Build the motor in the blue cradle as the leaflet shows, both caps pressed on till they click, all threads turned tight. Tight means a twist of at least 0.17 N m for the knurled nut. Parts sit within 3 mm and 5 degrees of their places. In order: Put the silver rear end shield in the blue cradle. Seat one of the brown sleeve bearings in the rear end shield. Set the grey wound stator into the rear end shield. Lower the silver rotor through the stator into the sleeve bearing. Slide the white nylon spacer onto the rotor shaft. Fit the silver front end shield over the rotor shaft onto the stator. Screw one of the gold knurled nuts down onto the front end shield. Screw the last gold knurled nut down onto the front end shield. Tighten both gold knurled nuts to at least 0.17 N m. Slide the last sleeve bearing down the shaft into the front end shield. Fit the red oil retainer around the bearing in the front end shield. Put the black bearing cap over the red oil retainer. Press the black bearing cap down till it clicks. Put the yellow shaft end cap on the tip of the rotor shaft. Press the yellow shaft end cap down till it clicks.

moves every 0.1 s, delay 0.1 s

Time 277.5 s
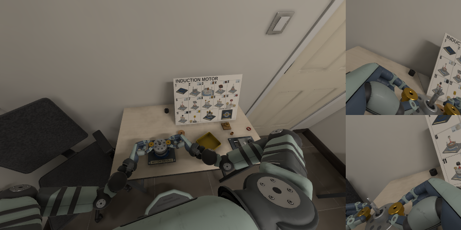C550 R495637315403521492492500600009t513524604i513554605m505538552r491536547e602598296 L473636314586521546547500412009t514477604i514448605m505462552r492464546e387603253 E484551

hold
R499499497501508500500
R499499496501514500500
R500500497500512500500
hold
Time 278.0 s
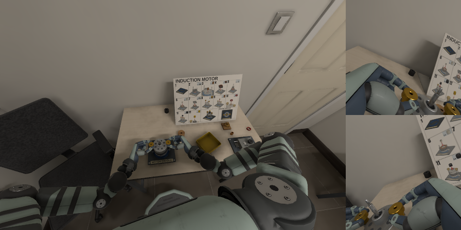C550 R495636315402521505505500600009t513525604i513555605m505538552r491536547e598604296 L473636314586521546547500412010t514477604i514448605m505462552r492464546e387603252 E484551

hold
hold
R499499498500505500500
R499499497500508500500
R499500498500507500500
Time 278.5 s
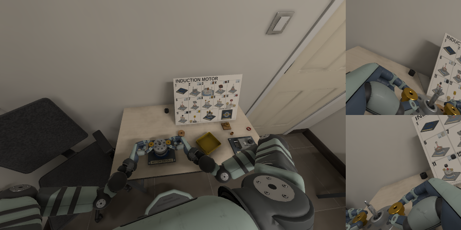C550 R495636315403521511512500599009t513525604i513555605m505538552r491536547e596608296 L473636314586521546547500412009t514477604i514448605m505462552r492464546e387603252 E484551

hold
hold
hold
R499499498500505500500e497513493
R499499497500508500500e493523487
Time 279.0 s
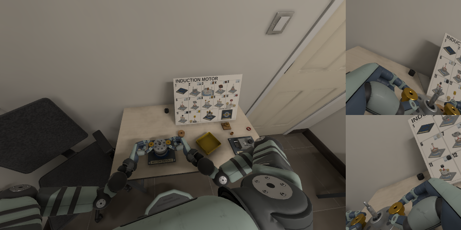C550 R495637315404521516516500599009t513525604i513555605m505538552r491536547e595612294 L473636314586521546547500412009t514478604i514448605m505462552r492464546e387603252 E484551

R499500497500507500500
Rt506533484
R500500499
hold
Rt504526489i505471486
Rt501509497i501489497
